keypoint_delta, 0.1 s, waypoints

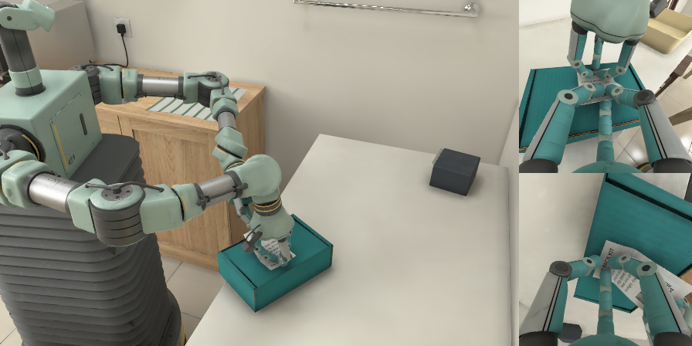R 26 761 776, 16 99 2, -44 5 90, 12, tips 0 -15 146, 11 6 145, -13 8 146. L -20 732 840, 32 39 -87, -68 -55 -49, 4, tips 0 8 146, 8 -5 146, -10 -6 148. Base. Camera 848, -2 56 83, 100 3 0

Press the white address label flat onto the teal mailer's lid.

R501509499501501495497501504t500500500i506503504m500500500 L502501499496498498502503503t500503500i502499500m499499500 B499499500
